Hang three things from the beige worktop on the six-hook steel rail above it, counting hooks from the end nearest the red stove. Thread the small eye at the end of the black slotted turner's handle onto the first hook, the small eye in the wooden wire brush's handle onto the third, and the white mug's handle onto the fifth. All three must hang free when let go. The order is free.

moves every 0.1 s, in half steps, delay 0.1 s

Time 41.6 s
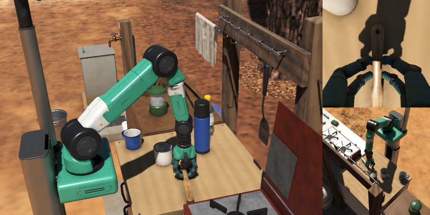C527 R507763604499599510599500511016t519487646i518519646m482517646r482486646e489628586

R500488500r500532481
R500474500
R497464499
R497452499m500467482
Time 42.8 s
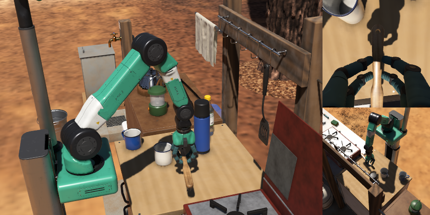C527 R507745604499599511599500511015t519488646i518518646m482516646r482487646e480615581

hold
R500490500
R502478503
R503460505500500500500
R504442509503500501500
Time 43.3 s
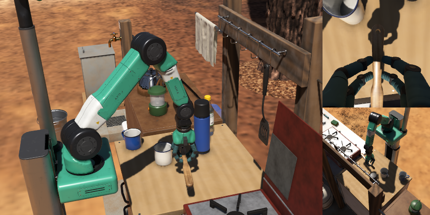C527 R508743605499599511599500511015t519488646i518518646m482516646r482487646e479613580

R505422514504500499500
R506404520505502497500
R505392533510506493500
R504390545517508489500i500465481r500531482
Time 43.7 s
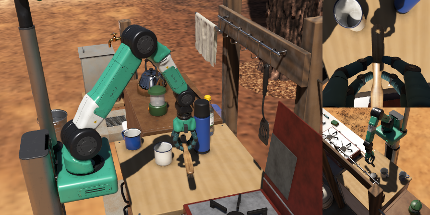C527 R509727608500599514599499511015t519488646i518518646m482516646r482487646e470605576

R503394558523510484500
R503398568526512482500
R502402571531514481500
R503404573535516481500
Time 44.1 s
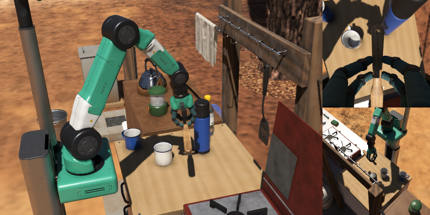C527 R510705620512595529599487502015t519488646i518518646m482516646r482487646e456595571

R505402572539520479500
R507402568538526477500
R508396558539532476500
R510392544539538476500
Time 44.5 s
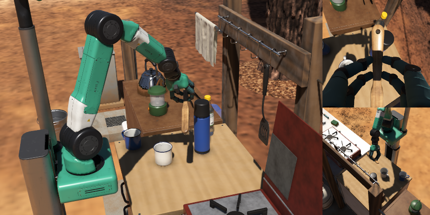C527 R512684636531581549595474482015t519488646i518518646m482516646r482487646e444589566

R518400524534540479500
R524412510530538484500
R538416499528544488500
R553412486527554489500
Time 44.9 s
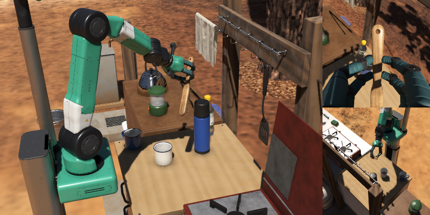C527 R516662642557561556581470450015t519488646i518518646m482516646r482487646e434586561

R569410470528566495500
R580414458530576501500
R581434452529580511500
R577456453529580521500
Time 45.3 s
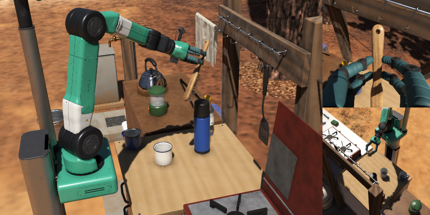C527 R530644636580548536550481415015t519488646i518518646m482516646r482487646e432586562

R560478464528578534500
R541498482530572547500r500531483
R526506506529556550500
R522504526525540548500
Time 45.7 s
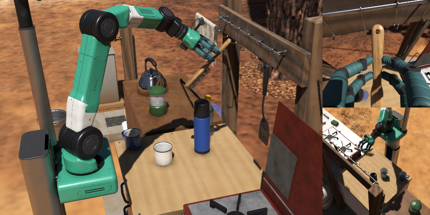C527 R542639628577564502498505400015t519488646i518518646m482516646r482487646e443590572

R523496538520524540500
R529488536514510527500
R530484526508504516500
R527486515506502508500
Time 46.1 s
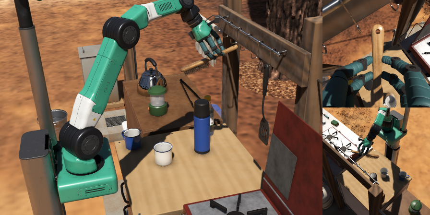C527 R547639634555584499475515404015t519488646i518518646m482516646r482487646e458601583

R526488509502500503500
R525490505
R521492503
R514494500
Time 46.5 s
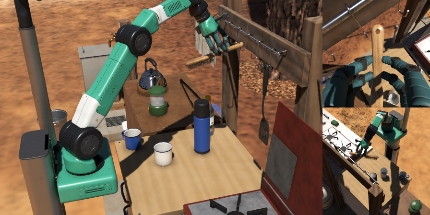C527 R552637636551586501474516405015t519488646i518518646m482516646r482487646e467609589

R509496499503500501500
hold
hold
hold
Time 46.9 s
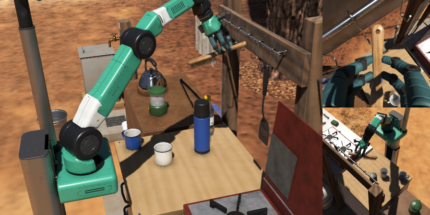C527 R555636637551586502474517405015t519488646i518518646m482516646r482487646e470612590

hold
R498498504t500525486r500530484
hold
R496500508
R495500511
